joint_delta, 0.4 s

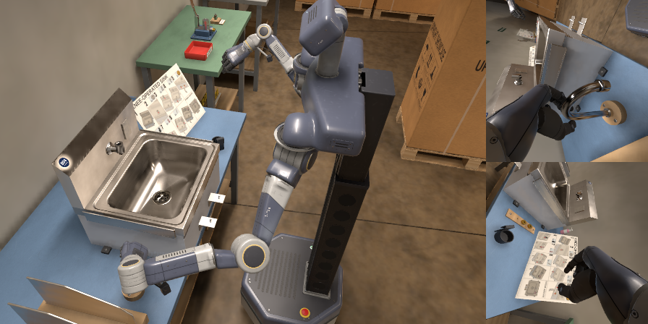R joints 85 53 -43 87 84 -88 -89, 460 -484 1072, 54 -19 -82, 47 88 10, 12, tips 15 28 124, 15 67 126, 7 43 74, -10 40 66, -22 39 60. L joints 69 58 -56 48 93 -85 -135, 527 474 917, 57 0 -82, 0 100 0, 17, tips 15 -29 124, 24 -62 125, 6 -62 125, -10 -40 66, -22 -39 59. Torso joints 632. Base. Camera 68 975 1927, 15 -71 -69, -97 -22 2

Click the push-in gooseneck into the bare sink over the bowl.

Rt500500500i500499500m500500500r500500499l500500500 L500500500500500500500489t500495500i500507500m500507500r500500500l500500500 B500500500
